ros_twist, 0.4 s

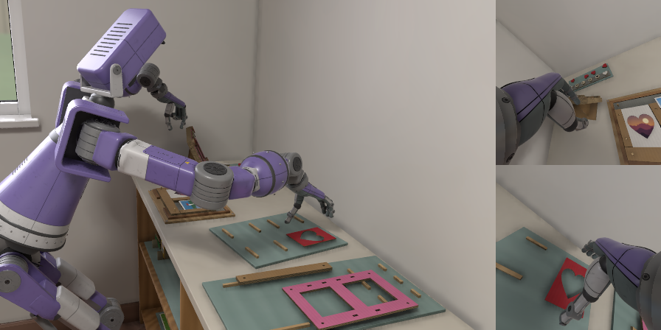R 675 -208 77, 1 6 -100, 99 17 2, 96, tips 15 -25 116, 21 119 115, 4 120 116, -13 120 113. L 397 362 253, 0 0 -100, -94 -34 0, 20, tips 15 -22 124, 15 -72 125, 7 -44 74, -10 -40 66. Base. Camera -13 -1449 661, 35 89 -29, 93 -35 4

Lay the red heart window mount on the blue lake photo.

right_twist: {linear: {x: 0.023, y: -0.031, z: 0.000}, angular: {x: 0.00, y: 0.01, z: 0.03}}
right_gripper: {position: 0.096}
right_thumb: {thumb_x: 0.000, thumb_y: 0.000, thumb_z: 0.000}
right_index: {index_x: 0.000, index_y: 0.000, index_z: 0.000}
right_middle: {middle_x: 0.000, middle_y: 0.000, middle_z: 0.000}
right_ring: {ring_x: 0.000, ring_y: 0.000, ring_z: 0.000}
left_twist: {linear: {x: 0.000, y: 0.000, z: 0.000}, angular: {x: 0.00, y: 0.00, z: 0.00}}
left_gripper: {position: 0.020}
left_thumb: {thumb_x: 0.000, thumb_y: 0.000, thumb_z: 0.000}
left_index: {index_x: 0.000, index_y: 0.000, index_z: 0.000}
left_middle: {middle_x: 0.000, middle_y: 0.000, middle_z: 0.000}
left_ring: {ring_x: 0.000, ring_y: 0.000, ring_z: 0.000}
cmd_vel: {linear: {x: 0.000, y: 0.000}, angular: {z: 0.000}}
